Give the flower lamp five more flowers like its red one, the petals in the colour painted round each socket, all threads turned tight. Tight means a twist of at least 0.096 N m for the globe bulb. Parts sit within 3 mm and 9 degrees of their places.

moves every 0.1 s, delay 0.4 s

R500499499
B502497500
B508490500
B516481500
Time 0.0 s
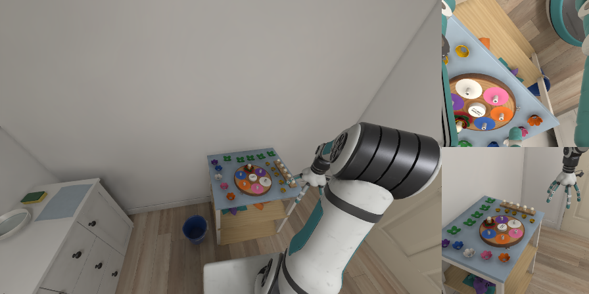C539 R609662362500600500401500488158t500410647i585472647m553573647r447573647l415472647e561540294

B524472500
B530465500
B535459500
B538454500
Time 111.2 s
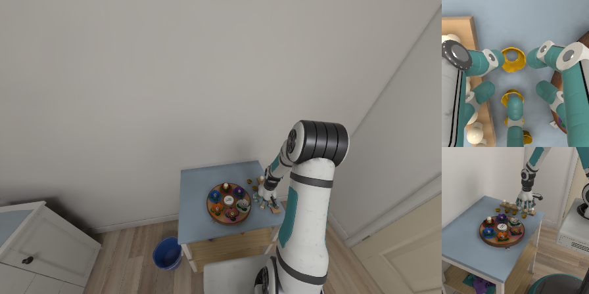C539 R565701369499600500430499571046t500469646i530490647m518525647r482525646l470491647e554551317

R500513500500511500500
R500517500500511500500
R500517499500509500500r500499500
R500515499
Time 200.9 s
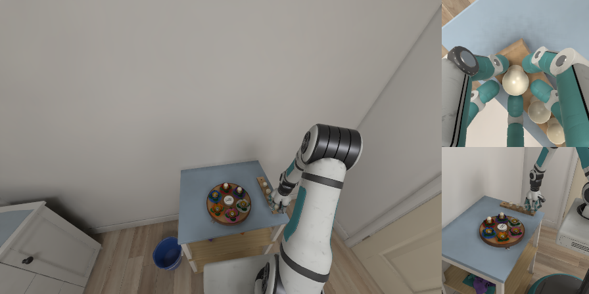C539 R583707365500600500477500597029t500478647i521493647m513518647r486519647l478493647e564555319

hold
R500497499i494502497m497495497l506502497
R500492499
R498483499500498500500
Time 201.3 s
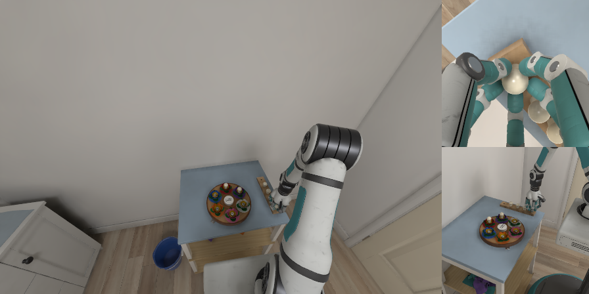C539 R583706365500600500477500597024t500480647i519494647m512516647r488517647l481494647e564555319

R494473499500493500500
R485472498500484500500
R473477498500474500500
R463485498500463500500
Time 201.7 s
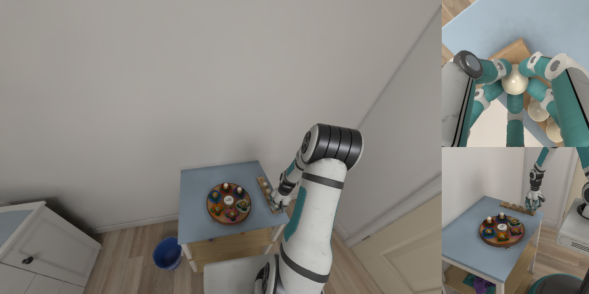C539 R583704365500600500477500597024t500480646i518494647m512516646r488516646l481494646e563553316

R455494497499454500500
R452498498500450500500t500505498i493502496m496495497r504494497l507503497
R451499498500449501500t500506497i492503495m495494496r505493496l507504496
R450500497500448501500l508504496
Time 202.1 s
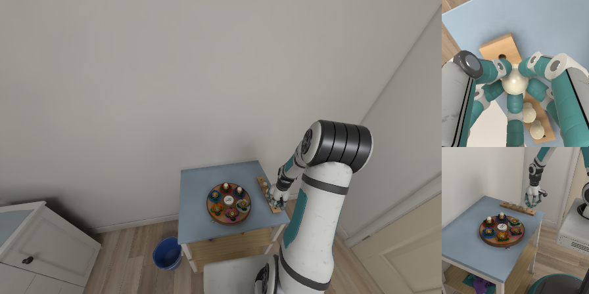C539 R574693365500600501448500585024t500480646i518494647m512516646r488516646l481494646e555546309

R450500497500448501500m495493496
R451499497500449501500i492502496
R451499497500449501500
R450499497500448501500
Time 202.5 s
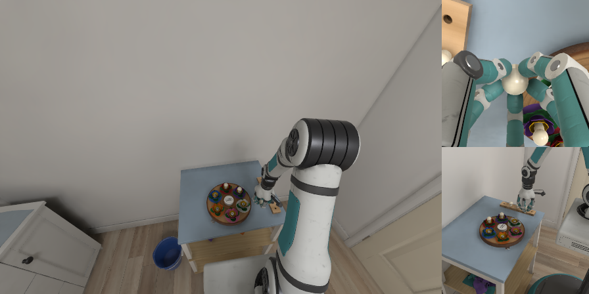C539 R553693364500600500403500524023t500481646i518494646m511516646r488516646l481494646e545545309

R451499497500448501500
R451499497500448501500
R451499497500449501500
R454499498500452501500
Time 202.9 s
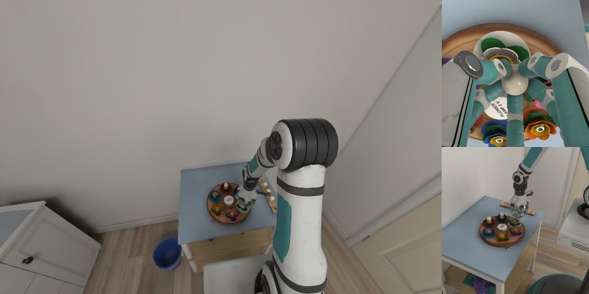C539 R530693363500600499415500447023t500481646i518494646m511516646r488516646l481494646e536545308

R460500498500457501500
R470503498500467501500
R481506499500479501500
R490506499500489501500
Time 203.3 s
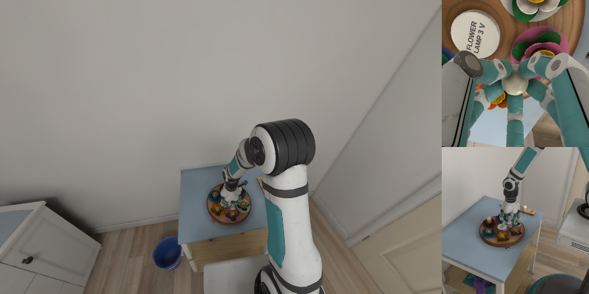C539 R508693363501600500478500402023t500481646i518494646m511516646r488516646l481494646e526546308

R497502499500496501500t500504498i494501497m496494496r505494496l507503496
Rt500503498i496501498m497496497r504495497l506503497
hold
hold
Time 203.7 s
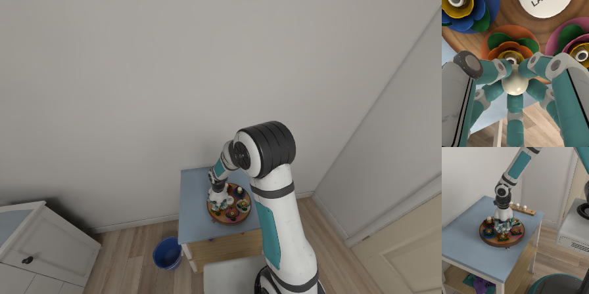C539 R496695362501600500522499402023t500481646i518494646m511516646r488516646l481494646e521549310

R502501500501500500500
R503502500
R502503500
R502503500
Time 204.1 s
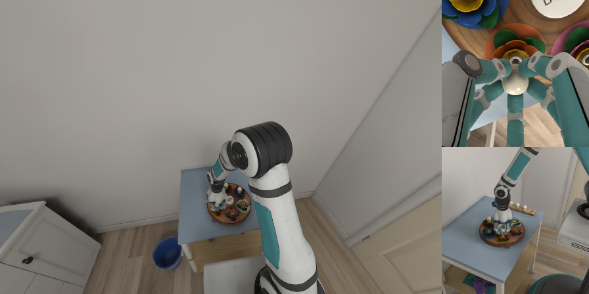C539 R496695362500600499523499403024t500480646i519494646m512516646r488516646l481494646e521549310

R501504500
R501504499
R501502499
Rr504494497
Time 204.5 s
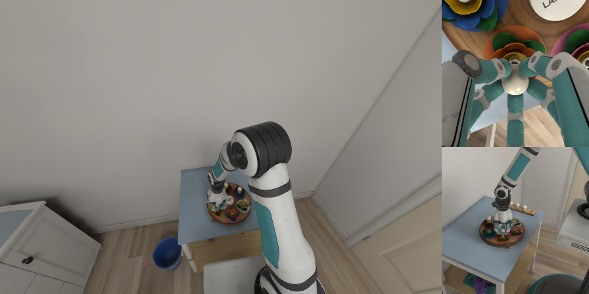C539 R496697363500600500524500403024t500480646i519494646m512516646r488516646l481494646e521550311

Rt499503499i495502498m496495498r505493496l507503496
Rt499504498i494502497m496494497l508503495
R501500500500503500500m495494497r506492495l509503495
R501500499500521500500
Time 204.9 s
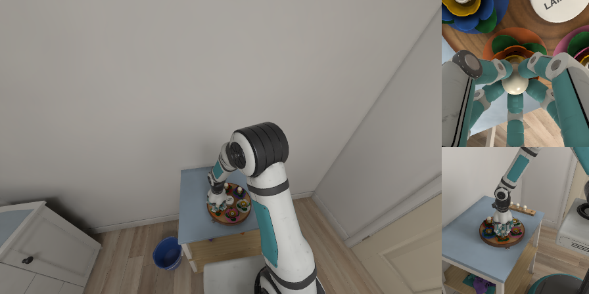C539 R496698363500600500523500403023t500481645i518494646m511516645r488516646l481495646e520550312

R501500499500541500500
R501500499500550500500t499504499
R502500499500551501500
R502500499501551501500
R501501499500551500500
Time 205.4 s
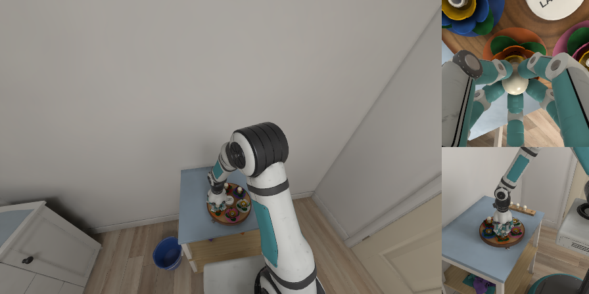C539 R496698363500600500501500400022t500481645i517494646m511515646r488516646l481495646e520550312

R501501499500551500500
R502500499500551500500
R502500499500551500500
R502501499500551500500
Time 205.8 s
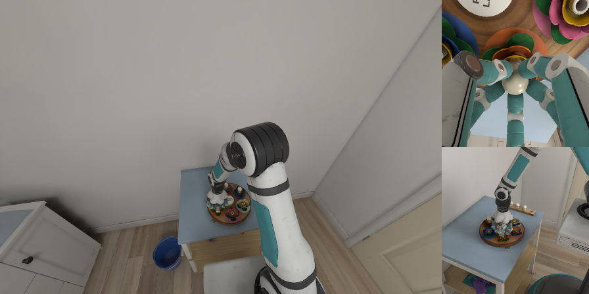C539 R496698363500600501431500428022t500482646i517494646m511516646r489516646l481495646e520550312

R501501499500551501500
R501501499500551501500t499504498i495503497r505491495l509502496
R502501499500552500500
R501501499500551500500
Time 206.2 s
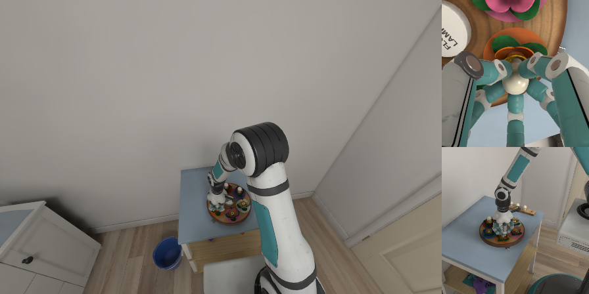C539 R496698362500600500400500498022t500482646i517494646m511516646r489516646l482495645e520550312

R501501499500551500500
R501501499500551500500
R501501499500551500500
R501501499500551500500
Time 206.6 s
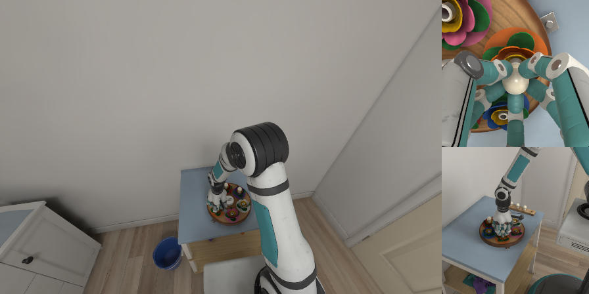C539 R496698362500600500428500569022t500482646i518495646m511516646r489516646l482495646e520550312

R501501499500551500500
R501501499500551500500
R501501499500551500500
R501501499500551500500
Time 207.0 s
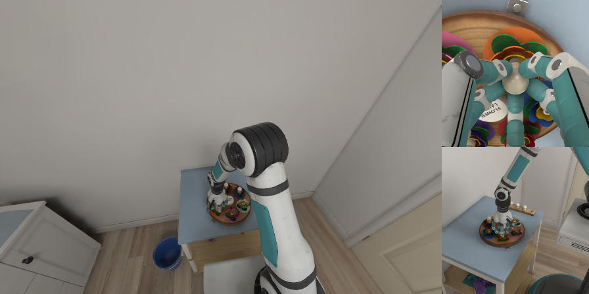C539 R496698362500600500497500600022t500482646i518494645m511516646r489516646l482495646e520550312

R502501499501551500500
R502501499501551500500
R501501499500551501500
R501501499500552501500
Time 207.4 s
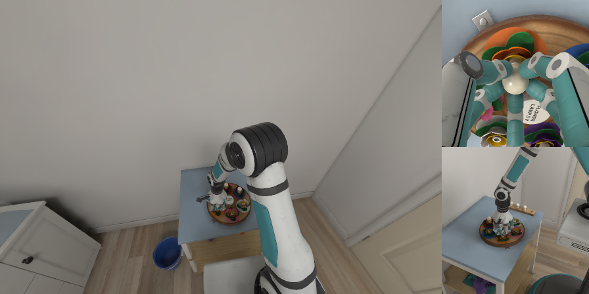C539 R496698363500600500568500573022t500482646i518494645m511515646r489516646l482495646e520550312

R501501499500552500500
R501501499500551500500
R502501499500551500500
R502501499500547500500
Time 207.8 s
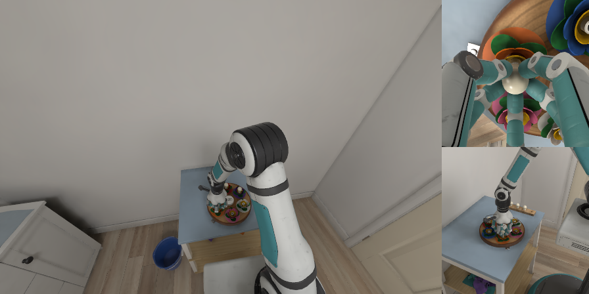C539 R496698363500600500600500503022t500481646i518494645m511515646r489515646l482495646e520550312

R501501499500529500500t499504498i495503498m495494496l507502496
R501500499500510500500
hold
hold
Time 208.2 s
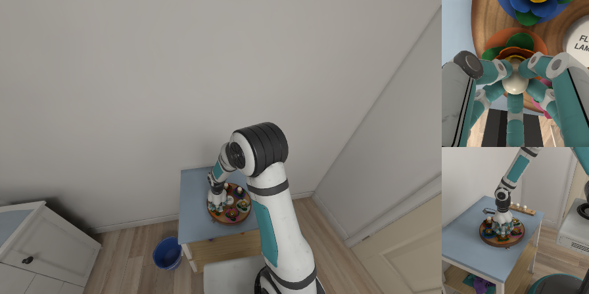C539 R496698363500600501574500432022t500481646i518494645m511515646r489515646l482494646e520550312

Rt500502499i498501499m497497498r503496498l504501498
R501501499500498500500t500500501i500500499m500500501r501500500l500500501
R501501500500497500500t500499500i501500500m500501500r500501500l499500500
R501501499500493500500i501500500m501501500r500501500
R501501499500475500500t500499499i501500500r500501499l499500499
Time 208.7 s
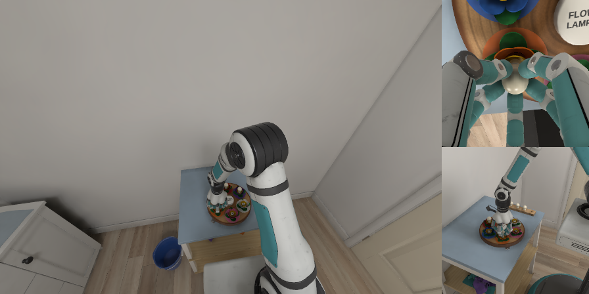C539 R496698363500600501561500421022t500481646i518494646m511515646r488515646l482494646e520550312

R501501499500457500500t500498500i502499500m501501500r499501500
R501500499500450500500t500496500i503498500m502502500r498502500l497499500
R501499499500449500500m502502499r498502500l497499500
R501499499500449500500t500498500i502499500m502501500
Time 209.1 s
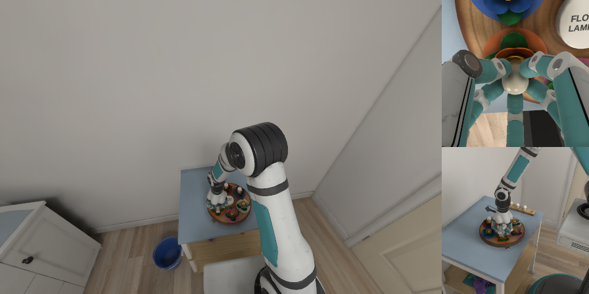C539 R496699363500600501574500433025t500480646i519494646m512517646r487517646l480494646e520550312

R501499499500449500500m501501500
R501500499500449500500t500499501i502500501m501501501l499500501
R501500499500449500500r500501501
R501499499500449500500l499500501
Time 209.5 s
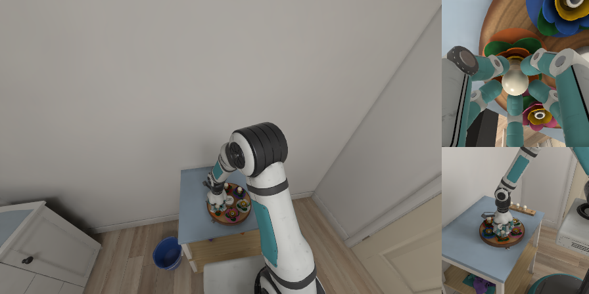C539 R496699362500600501600500504031t500476646i522493646m513519646r486519646l478493645e520550312

R502499499500449500500r500501500
R502499499500449500500
R501499499500449500500
R501499499500449499500
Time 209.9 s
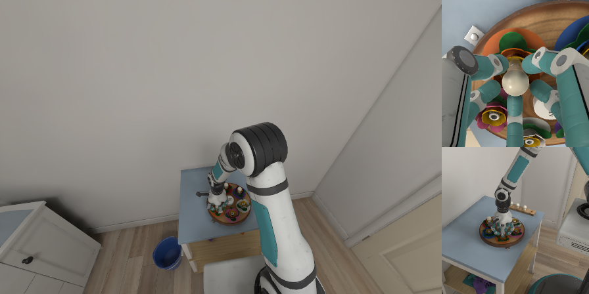C539 R496699362500600500568500574034t500475647i524493647m514520646r485520647l476493646e520550312

R501499499500448499500
R501500500500448500500
R501500500500449500500
R501499499500449500500
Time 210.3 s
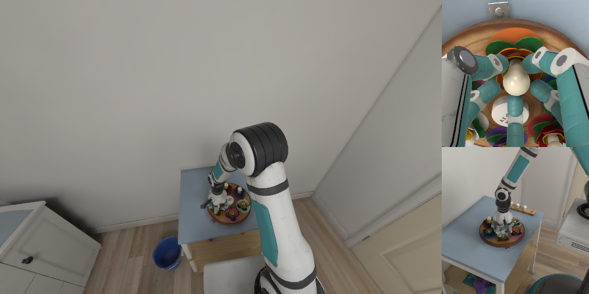C539 R496699362500600500496500600034t500475647i524493647m514520646r485520646l476493647e520550312

R501499499500449500500
R501499499500449500500
R501499500500449500500
R501499500500449500500
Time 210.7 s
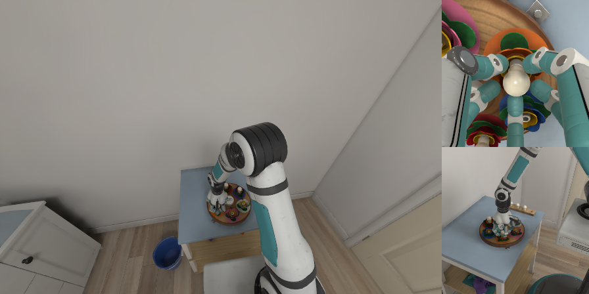C539 R496699362500600500426500567034t500475647i524493647m514520646r485520646l476493647e520550312

R501500499500449500500
R501500499500449500500
R501499499500453500500
R501499500500471500500
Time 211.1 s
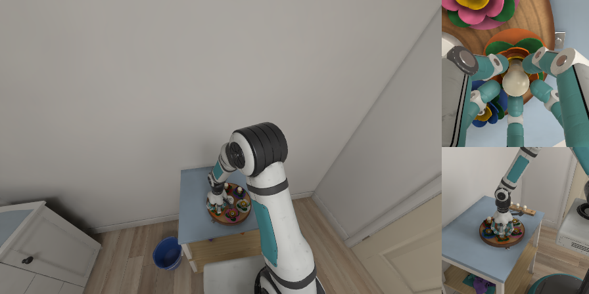C539 R496699362500600500400500495034t500475647i524493647m514520646r485520646l476493647e520551312

R501499500500490500500
hold
hold
Rt500502500i498500500m499499500r501499500l502500500
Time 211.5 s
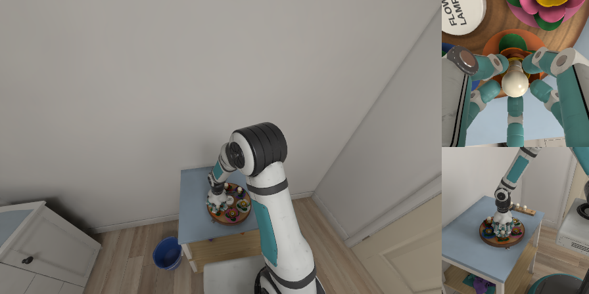C539 R496699362500600500423500436034t500475647i524493647m514520646r485520646l476493647e520551313

R501499499t500505500i495501500m497496500r503497500l505501500
Rt500505500
Rt500505500i495502500m497496500r503496500l505502500
Rt500505500i495502500m500499500r502496500l505502500
Rt500503498i497501498m498496498r502497498l504501498
Rt500505496i492502495m494492495r505493495l508503495
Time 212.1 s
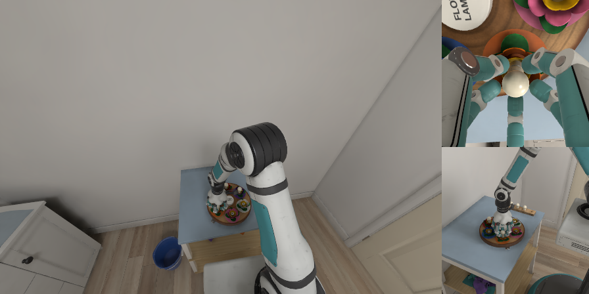C539 R496699362500600500424500435029t500478647i521493647m513518647r487519646l479493647e520551313

Rt500508495i488504493m491489493r507490493l512504493
R501499499501503500500i489504494
R501498499501522500500m493491494
R501498499500542500500
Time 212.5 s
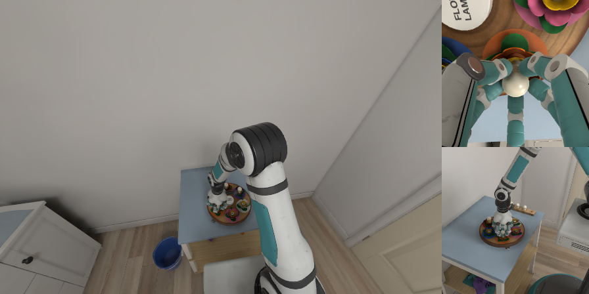C539 R496699362500600500424500435024t500481646i518494646m512516647r488517646l481494647e520551313

R501498499500550500500
R501498499500551501500
R501498499500551501500
R501498499500552500500
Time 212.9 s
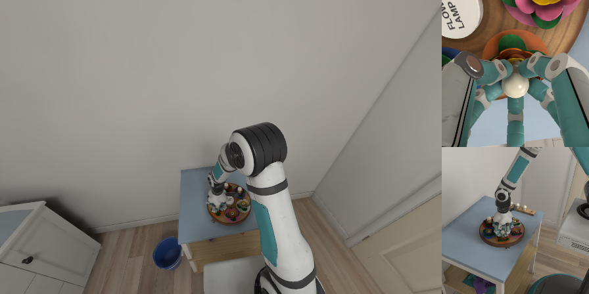C539 R496699362500600500407500464023t500482646i518494646m512516646r488517646l481494646e520551313

R501498499500552500500
R501498500500552500500
R501498500500552500500
R501498499500551500500m491491494l511503494
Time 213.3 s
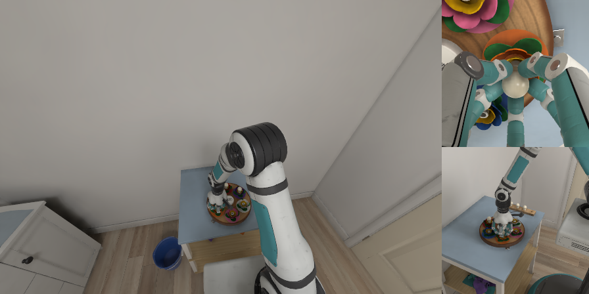C539 R496700362500600500409500541023t500482646i518494646m512516646r488517646l481494646e520551313

R501498499501551500500
R501498500501552500500
R502498500500552501500
R502498500500551501500
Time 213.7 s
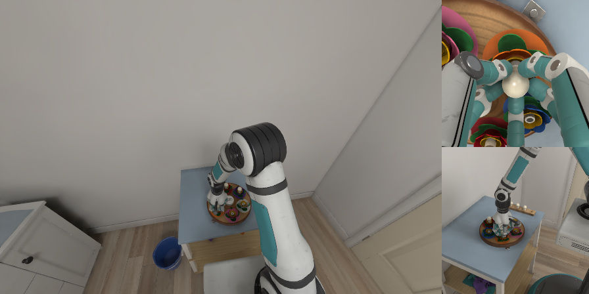C539 R496700362500600500465500594023t500482646i518494646m512516646r489517646l482494646e520551313

R502498499500551500500
R502498499500552500500
R502498499500552500500
R502498499500552500500
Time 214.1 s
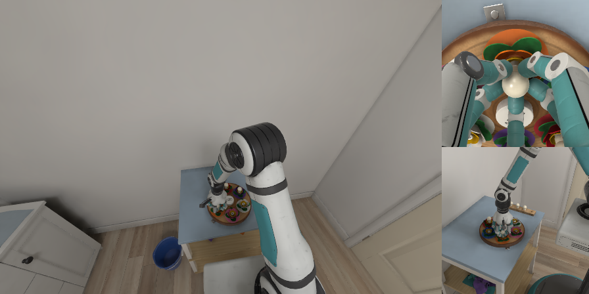C539 R496700362500600500542500591023t500481646i518494646m512516646r489517646l482494646e520551313

R502498499500552500500
R502498499500551500500
R502498499500551500500
R502498499500552500500
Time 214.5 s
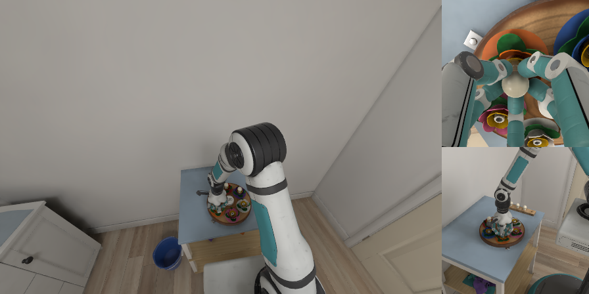C539 R496700362500600500594500534023t500481646i518494646m512516646r489517646l482494646e520551313

R502498499500552500500
R502498499500548500500i490505494m491492494
R502498499500530500500
hold
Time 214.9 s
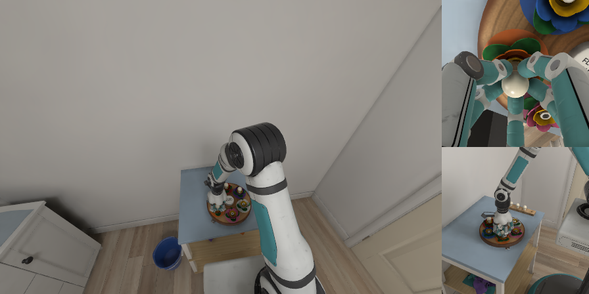C539 R496700362500600500590500457023t500481646i518494646m512516646r488517646l482494646e520551313

hold
hold
Rt500504498i495503497m496496497r503496497l506502497
R501498499500498500500t500501500i499500500m500499500r500499500l501500500
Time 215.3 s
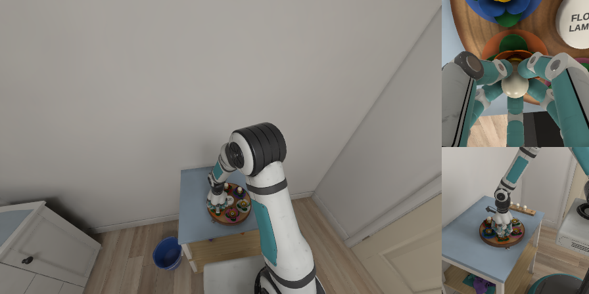C539 R496700363500600500561500421023t500481646i517494646m511516646r488516646l481494646e520551313

R501498499500496500500t500499500i501500500m500501500r500501500l499500500
R501498498500493500500m500501500
R501498498500476500500t500499499i501500499m500501499r500501499l499500499
R501499499500458500500t500499499m501501499
R501499499500450500500t500497500i503499500m502502500r498503500l497499500
R501499499500449500500t500497500i503498500r498502500l497499500
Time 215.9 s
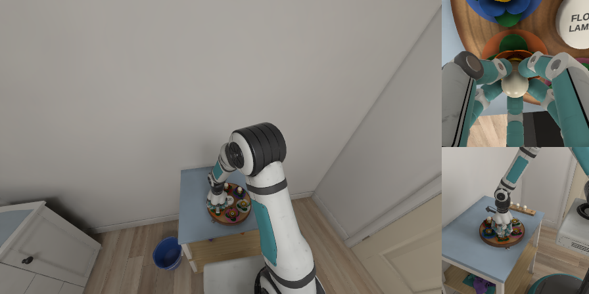C539 R496700363500600500564500423026t500480647i519494646m512517647r487518646l480493647e520551313

R501499499500449500500t500498500i502499500r499500500
R501499499500449500500t500499500i501499500m501501500r500500501l499500500
R501499499500449500500i501500500
R501499499500449501500t500499500
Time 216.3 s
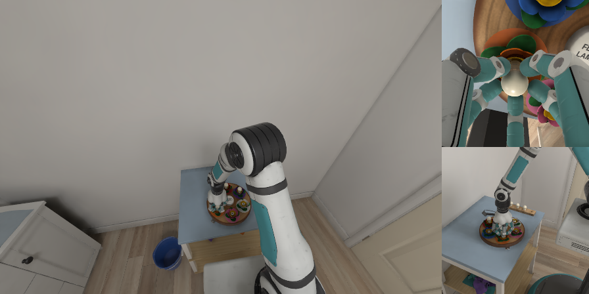C539 R496700362500600500597500476030t500477646i521493646m513519646r486519646l478492646e520551313

R501499499500449501500r500501500
R501499499500449500500
R501499499500449500500
R501499499500449500500
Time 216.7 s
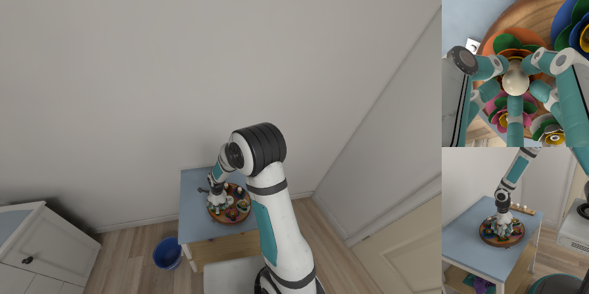C539 R496699362500600500586500551033t500476646i523492646m514520646r486520646l477492646e520551313

R501499500500449500500
R501499500500449500500
R501499499500450500500
R502499499500450500500
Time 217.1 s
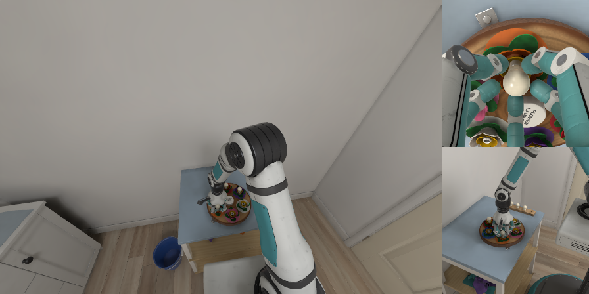C539 R496699362500600500524500597034t500475646i523492646m514520646r486520646l477492646e520551313

R501499499500449500500
R501499500500449500500
R501499500501449500500
R501499499501449500500
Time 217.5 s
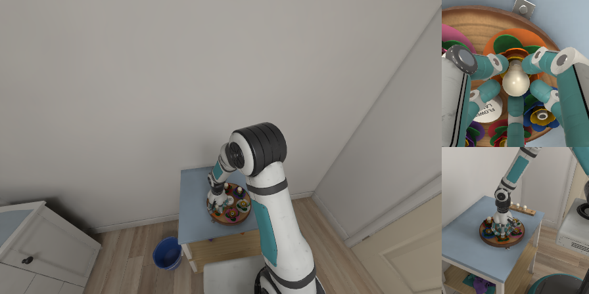C539 R496699362500600500449500586034t500475646i523492646m514520646r486521646l477492646e520551313

R501499499500449500500
R501499500500449500500
R501500500500449500500
R501499499500453500500
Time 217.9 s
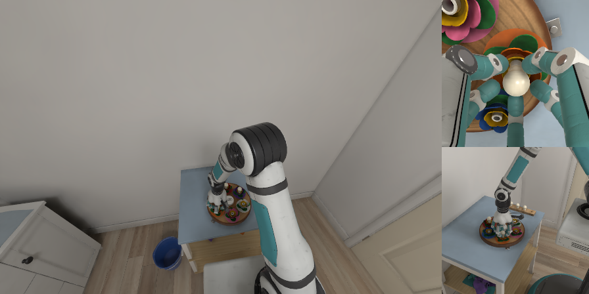C539 R496699362500600501403500525034t500475646i523492646m514520646r486521646l477492646e520551313

R501499499500471500500
R501499499500490500500
hold
hold
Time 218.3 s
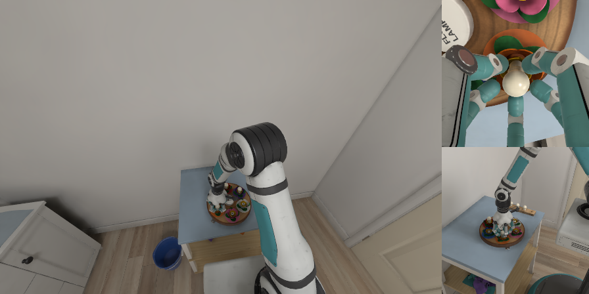C539 R496700362500600500413500450034t500475646i523492646m514520646r486521646l477492646e520551313

Rt500501500r500499500l501501500
Rt500504500i497501500m498497500r502496500l504502500
hold
Rt500504500r503496500l504501500
Rt500504500i497501500m498497500r503496500l505501500
Rt500504501i497501501m498497501r500501500l501500500
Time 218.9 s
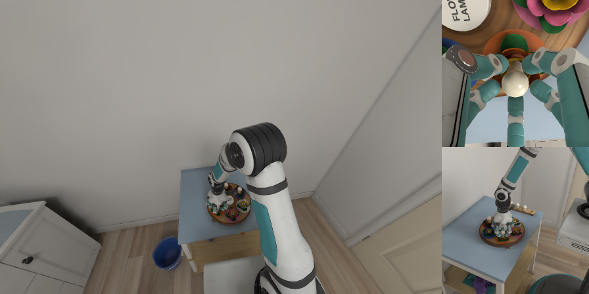C539 R496700362500600500423500436033t500475646i523492646m514520646r486520646l477492646e520551313

Rt500499500i497501500m500501500r500501499l500500499
Rt500502498i499500499m498498498r502496498l504501498
Rt500505497i495502497m496494496r506491496l509503496
Rt500507497i493502496m494492495r507490495l511504495
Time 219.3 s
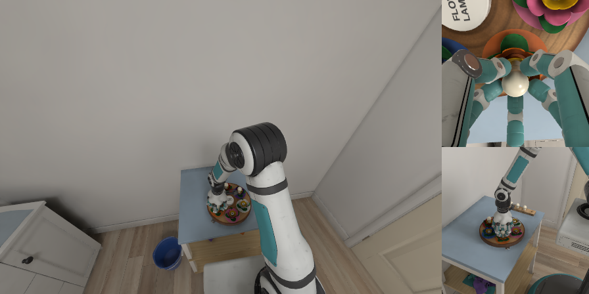C539 R496699362500600500423500436026t500480647i520493646m512517647r488517647l480493647e520551313

R501499499500503500500
R502499499500522500500i493503496
R501499499500542500500t500506497m494493496
R501499499500550500500t500507497i493503496m494492496r506490495l510503495
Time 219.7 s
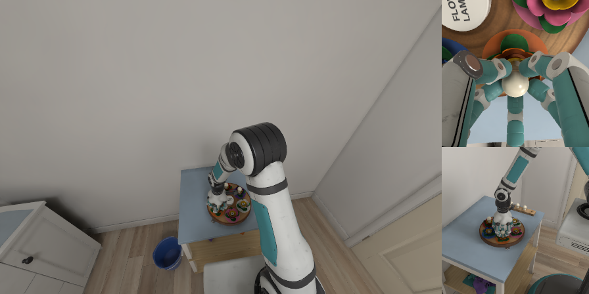C539 R496700362500600500423500436024t500481646i519494646m512516646r488517647l481494646e520551313

R501498499500551500500i491503496m493491495r507489495l512504495
R501498499501551500500t500508496i490504495m492490494r507488494l513504494
R501499499501552500500
R501499499500552500500r507488493
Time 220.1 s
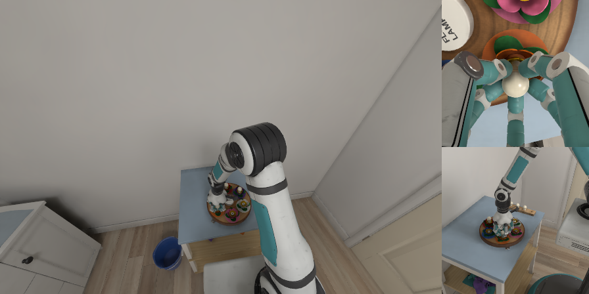C539 R496700362500600500401500483024t500481646i518494646m512516646r488517647l481494646e520551313

R501499499500552501500
R501499499500552501500
R501499499500551500500
R501499499500551500500
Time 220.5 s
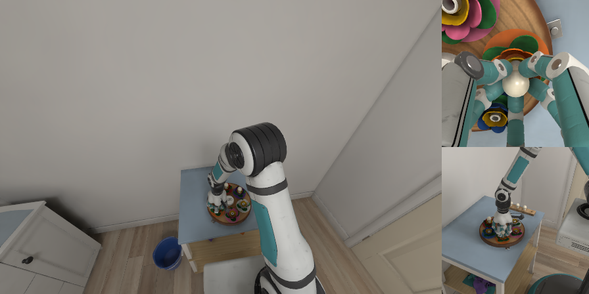C539 R496700362500600500419500559023t500481646i518494646m512516646r489516647l482494647e520551313

R501499499500552501500
R501499499500552501500
R501499499500551500500
R501499500500551500500m491491494
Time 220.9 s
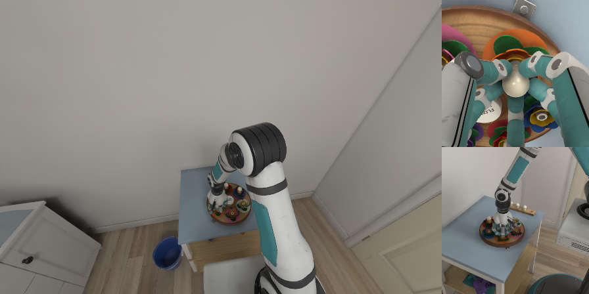C539 R496700362500600500485500599023t500481646i518494646m512516646r489516647l482494647e520551313

R501499500500552500500
R501499499500552500500
R501499499500552500500
R502499499501552501500
